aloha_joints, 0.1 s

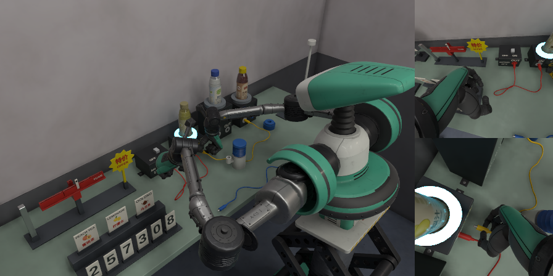R joints 86 2 -85 58 -114 86 -22, 601 65 34, 25 52 -82, -6 -83 -55, 1, tips 17 34 106, 19 56 108, 7 45 63, -10 43 56, -22 42 51. L joints 88 98 -71 128 80 -66 72, 443 328 193, 6 -41 -91, -87 -47 16, 14, tips 17 -26 106, 17 -68 108, 7 -44 74, -10 -40 66, -22 -40 59. Torso joints 232. Base. Camera -325 891 1012, 60 -55 -58, -69 -73 -1
[1.542, 1.702, -1.240, 2.242, 1.398, -1.152, 1.256, 0.15, 0.017, -0.026, 0.106, 0.017, -0.068, 0.108, 0.007, -0.044, 0.074, -0.010, -0.040, 0.066, -0.022, -0.040, 0.059, 1.493, 0.036, -1.480, 1.018, -1.987, 1.505, -0.387, 0.02, 0.017, 0.034, 0.106, 0.019, 0.056, 0.108, 0.007, 0.045, 0.063, -0.010, 0.043, 0.056, -0.022, 0.042, 0.051, 0.232, 0.000, 0.000, 0.000]

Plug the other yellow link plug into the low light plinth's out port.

[1.542, 1.703, -1.241, 2.241, 1.398, -1.151, 1.255, 0.15, 0.017, -0.026, 0.106, 0.017, -0.068, 0.107, 0.007, -0.044, 0.074, -0.010, -0.041, 0.066, -0.021, -0.040, 0.058, 1.477, 0.089, -1.461, 1.015, -1.964, 1.472, -0.429, 0.00, 0.017, 0.041, 0.102, 0.020, 0.049, 0.103, 0.007, 0.046, 0.062, -0.010, 0.043, 0.056, -0.022, 0.042, 0.051, 0.232, 0.000, 0.000, 0.000]
